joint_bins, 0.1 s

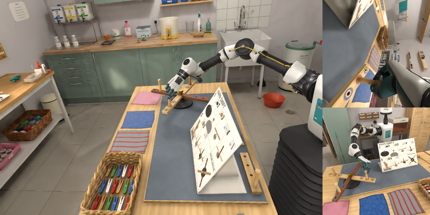R joints -44 126 64 25 38 36, 624 -532 152, 53 -31 -79, 48 88 -3, 3, tips 16 32 124, 17 57 125, 7 45 62, -10 43 56, -22 42 51. Torso joints 277. Base. Camera 770 611 770, -7 -86 -51, -99 14 -10

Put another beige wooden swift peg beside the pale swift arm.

128 128 128 128 128 128 0 128 126 128 127 130 129 128 128 128 128 128 128 128 128 128 128 128 128 128
